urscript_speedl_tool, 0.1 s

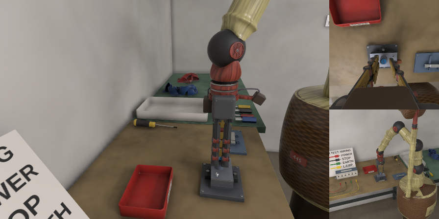R 137 323 477, 1 100 1, 22 -1 98, 34. Camera 412, -2 36 93, 100 4 0

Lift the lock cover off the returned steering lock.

speedl(in_tool([0.000, 0.000, 0.047, 0.00, 0.00, 0.00]), a=5)
rq_move(189)
